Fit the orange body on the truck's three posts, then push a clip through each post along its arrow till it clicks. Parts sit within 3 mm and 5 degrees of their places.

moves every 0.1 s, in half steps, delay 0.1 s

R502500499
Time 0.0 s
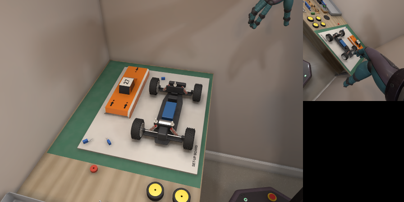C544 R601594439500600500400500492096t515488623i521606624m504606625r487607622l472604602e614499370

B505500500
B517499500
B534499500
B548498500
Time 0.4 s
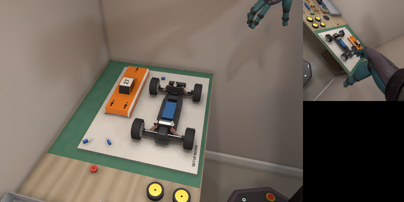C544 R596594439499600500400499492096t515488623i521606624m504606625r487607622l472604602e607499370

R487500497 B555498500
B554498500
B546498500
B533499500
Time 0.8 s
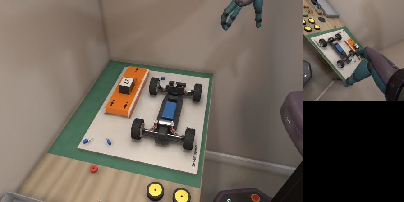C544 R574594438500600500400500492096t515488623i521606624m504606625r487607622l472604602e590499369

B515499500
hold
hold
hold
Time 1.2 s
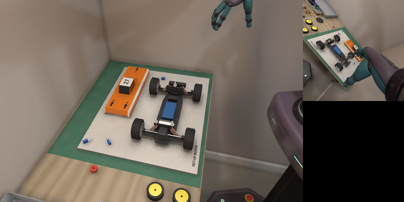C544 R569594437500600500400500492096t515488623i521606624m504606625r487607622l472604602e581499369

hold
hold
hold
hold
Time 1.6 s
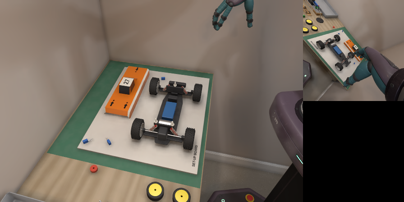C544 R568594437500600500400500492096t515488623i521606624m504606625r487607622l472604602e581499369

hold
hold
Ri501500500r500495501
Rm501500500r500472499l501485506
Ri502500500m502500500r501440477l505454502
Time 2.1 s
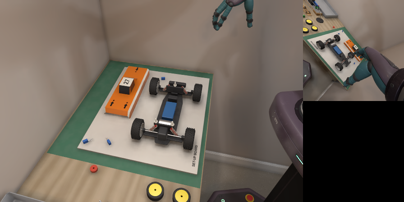C544 R569594437500600500400500492096t515488623i522605624m504606625r487603622l472604603e581499369

Rr502442452l507437477
Rr505468448l506454454
Rr502494469l504483458
Rr500500490l500500480
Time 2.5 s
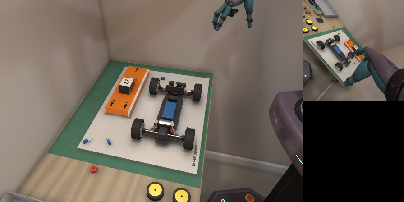C544 R569594437500600500400500492096t515488623i523606624m506606625r490540572l478537572e581499369

Rr500500498l500502495
R494502499t500509501i500488501m500491500r500500498l501501498
R483508501500502500500t500512501i500485501m500488500r500500499
R462520507500504500500t500514501i501487500m500488500
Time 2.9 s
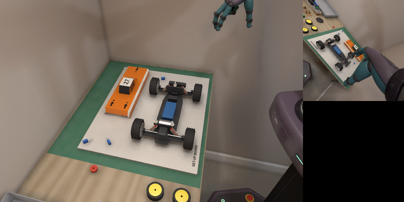C544 R568594438500600500400500492092t515493624i523598626m506601625r490540566l479539561e581499369

R439534513500506500500t500505500i501496500m500495500
R415546519500508500500t500505500i500499500m500495500
R394558524500510500500t500506500i500497500m500497500r500500499l500500499
R378566527500512500500t500502500i500499500
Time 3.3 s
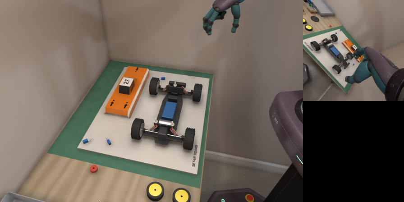C544 R557601440500600500400500495073t515503624i524590625m506592625r490540566l479539560e578501371

R369572529503514500500m501498500
R367574530503514500500e431548532
R367576530503514500500m500499500r500500501
R366576528501514502500
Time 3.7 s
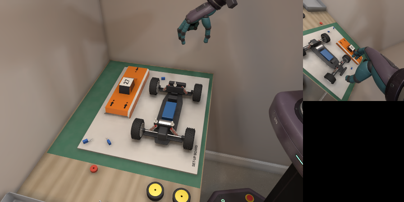C544 R532615446500600500400500504070t515504624i524589625m507589625r490540566l479539559e564511378

R367576530501514502500
R369576529501514502500
R369578529501514502500
R369578529501514502500e426588523
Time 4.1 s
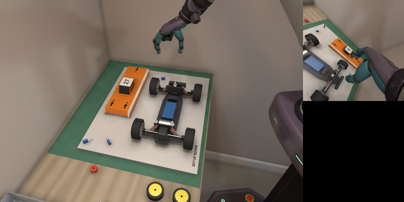C544 R511627450500600499401501511070t515504624i524589625m506589625r490540566l479539559e555519383

R370580530503514500500
R370582530503514500500
R372584529503514500500
R380582527501512502500
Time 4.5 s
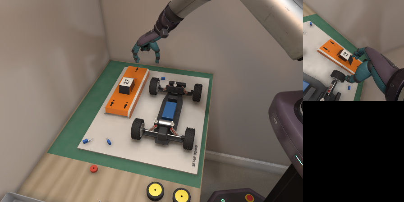C544 R485643456501600499402501521070t515504624i524589625m506589625r490540566l479539559e540540388

R394578524501510502500
R414570521503508503500
R440556512
R465540508
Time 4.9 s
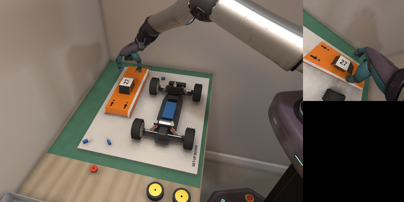C544 R470655459501600499403501525070t515504624i524589625m506589625r490540566l479539559e534555390

R485520504
hold
hold
R503498497500500500500
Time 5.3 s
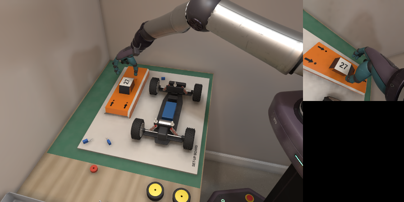C544 R467659460500600500403500526070t515504624i524589625m506589625r490540566l479539559e533562391

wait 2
R503510497
R504524499
R504540499
R503550500e499542508
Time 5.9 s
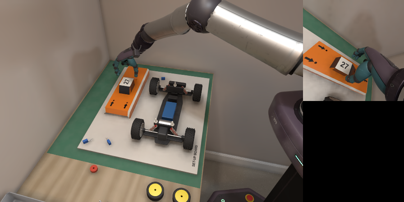C544 R467663460500600500403500526070t515504624i524589625m506589625r490540566l479539559e533565392

R503552497e495546507
R503550497
R502538499
R502528499t500505500i500495500m500495500
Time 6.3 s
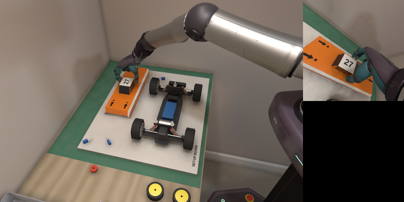C544 R467671460500600500403500526070t515504624i524589625m506589625r490540566l479539559e533570393

R502514499
Rt500505500i500495500m500495500
Rt500505500i500495500m500495500
Ri500495500m500495500
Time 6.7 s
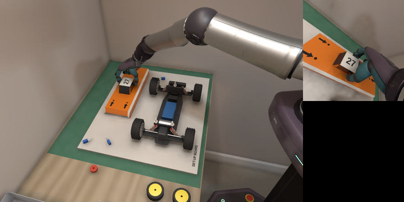C544 R467674460500600500403500526060t515509624i524584625m506584625r490540566l479539559e533574393

Rt500504500i500495500m500495500
Rt500504500i500495500m500495500
Rt500499500i500499500m500495500
Rt500506500i500498500m500498500r500500499
Rt501513499i499495500m500496499r500500497l500500498
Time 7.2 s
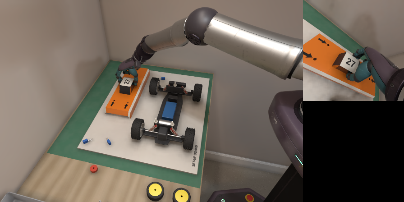C544 R467674460500600500403500526052t515511624i524578626m506578626r490540566l479539559e533574393

Rt501520498i499492499m500494498
Rt501518498m500493498r500500497l501500497
Rt501519497i499489498m500490497r500500497
Rt501518497r500500497l501501498
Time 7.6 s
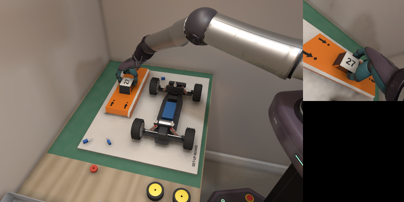C544 R467674460500600500403500526050t515514625i524578626m506578625r490540563l479539557e533574393

Rm500490498r500500497l500500498
hold
Rt501519497i499491499m500491498r500500497l500500498
hold
R503496497
R505496496r499501499l500501498
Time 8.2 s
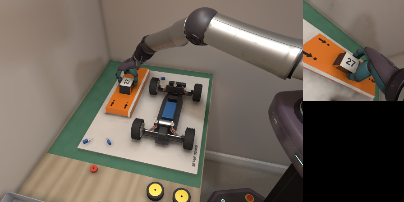C544 R467674460500600500403500526049t515514624i524578625m506578625r491540558l479540553e533574393

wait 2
Rr500501499l500501499
R502496499
hold
R502488499r500502499
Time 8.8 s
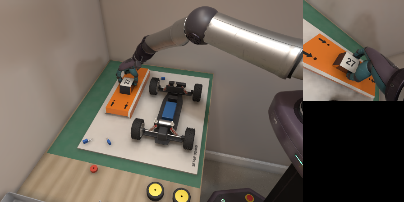C544 R467674460500600500403500526049t515514624i524578625m506578625r490541557l478542551e533573393

R503472497
R503448497
R505422493
R514398486
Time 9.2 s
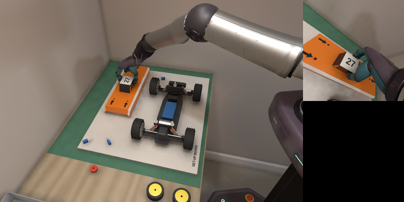C544 R468670460500600500403500526049t515514624i524578625m506578625r490543556l478542551e533570393

R529382472e504388466
R549386455e512374457
R565402440e521372450
R579424426e531376449
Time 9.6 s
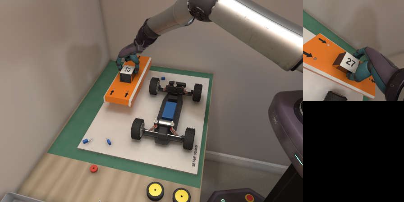C544 R471652456500600500403500526049t515514624i524578625m506578625r490543556l478542551e534552388

R590440417e541384452
R598452408e548392454
R604460403499498498500
R609470397
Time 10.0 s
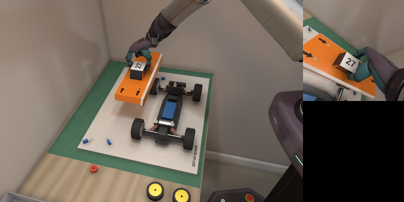C544 R488639441499600500403499526049t515514624i524578625m506578625r490543556l478542551e543526377

R612482394
R606504399
R595528413e531468485
R571556435
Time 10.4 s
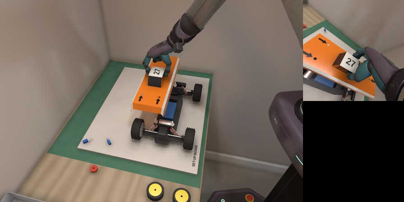C544 R506637424500600500403500525049t515514624i524578625m506578625r490543556l478542551e553514372

R546580458
R524586478
R511574491
R506550498
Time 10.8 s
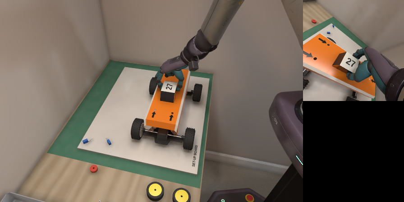C544 R514648417500600500403500525049t515514624i524578625m506578625r490543556l478542551e550518375

hold
hold
hold
R502498499
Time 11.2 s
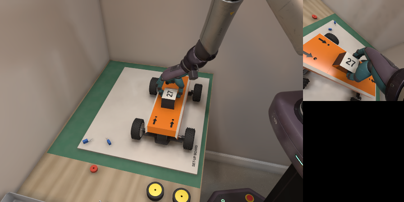C544 R514655417500600500403500525049t515514624i524578625m506578625r490543556l478542551e546523378

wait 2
R500502500
R500506500
R500512500
R502514499t500519497i500491499m499491498
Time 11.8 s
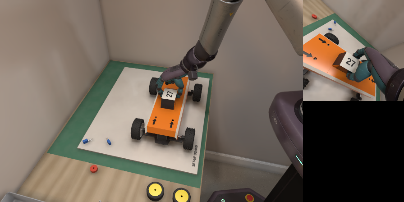C544 R514656417500600500403500525049t515514624i524578625m506578625r490543556l478542551e546524378

R502518499
R502518499
R502518499
R502516499
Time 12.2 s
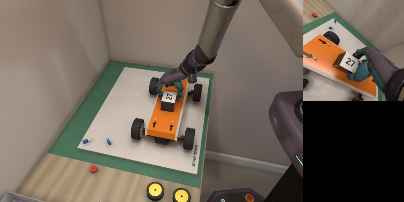C544 R514659417500600500403500525049t515514624i524578626m506578625r490543556l478542551e544526379

hold
R502504499
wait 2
Rt500510499i500495499m500495499
Rt501500500i500500501m500499500
Rt500498500i500502500m500502500
Rt500496500i500504500m500504500
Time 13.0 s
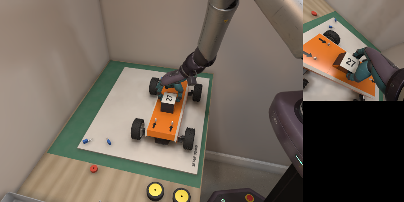C544 R514661417500600500403500525053t515512624i524579626m506579626r490543556l478542551e543528380

Rt500495500i500507499m500507500r500499502l500499501
Rr500497503l501497503
Rt500499500r500498506l501498505
Rm501501500r500499504
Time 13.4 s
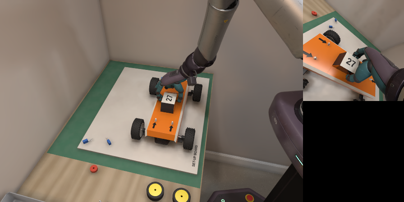C544 R514661417500600500403500525063t515507624i524585625m506585626r490541558l478540553e543529380

Rr500500503l500500502
Rr500500502l500500503
Ri500499500r500500502
Rr500500502l500500503
Rr500500502
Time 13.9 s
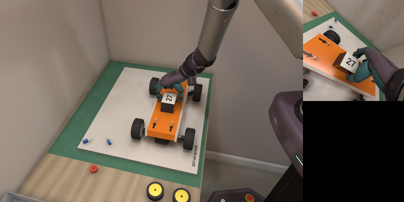C544 R514661417500600500403500525063t515508624i524586625m507585626r490540563l478539558e543529380

Rr500500502
R502490499t500499500i500501500m500501500r500500502
R502474499
R495446497500502500500t500512500i500487500m500488500
R484416493500504500500t500512500
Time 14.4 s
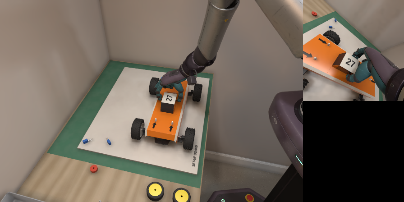C544 R514659417500600500403500525063t515508624i524585625m507586626r490540566l478539559e545525378

R461398483500510500500t500511500i499488500m500488500
R431398471500516500500t500500499i499500500m500500499
R402418461500520500500t501508498i499496499m500495498r500500498l501500499
R380450453500522500500t501515497i499492498m499492497r500500497l501500497e498478450
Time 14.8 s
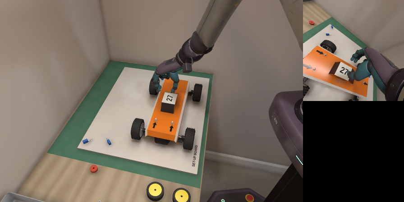C544 R508645415500600500405500530039t515519624i523572625m507573625r490540566l478539559e550516371

R369482449500522500500t500503500i500496500m500496500r500500501l500500501
R363508448500522500500t499500501i501498501m500498501r500500502
R363528448501522502500t499498501i501503501m500502501r500500501l500500502
R365540447501522502500t500508499i500498500m500497500r500501498l501500498
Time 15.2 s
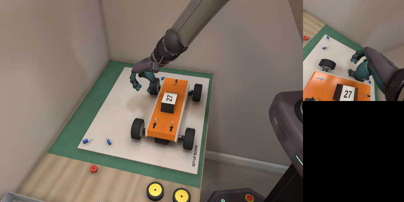C544 R486639406501600500409501542028t515525623i523568625m506569624r490540566l478539559e547515363

R370550448501522502500t500501500i500499500m500500501r499500500l501500500
R372556449501522502500t501505499i500495499m500497499r500500499l500500499
R377564453501522502500t500500501i500499500m500499500r500500501l500500501e425592481
R377570453501524502500t501507499i500497499m500497499r500500499l500500499e427604482
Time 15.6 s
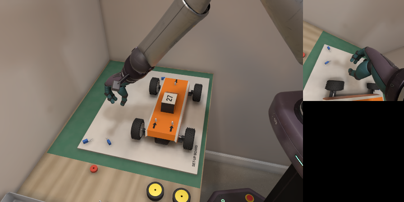C544 R462647397500600500416501554023t515529623i524566625m506567625r490540565l479539559e535526360

R383576453500522500500t500496501i500502501m500501501r500500501l500500501e429614482
R388580457501522502500e435622483
R403578463501520502500e446622484
R421572469501516502500e457616485
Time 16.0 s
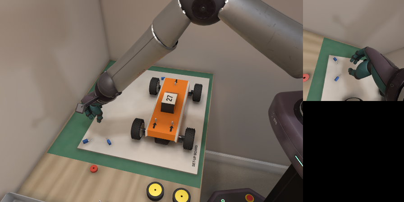C544 R439662388501600500425501566024t515527624i524567625m506567625r490540566l478539560e521550357

R441560478501512502500
R463548486501508502500
R481532492501506502500
R492516496
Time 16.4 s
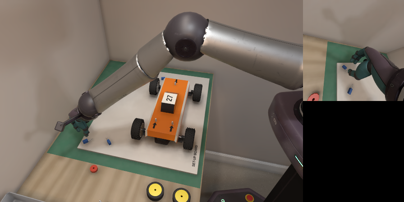C544 R429672384501600500430500571026t515526624i524567626m506567625r490540566l478539560e517562356

hold
hold
hold
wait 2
R503498503
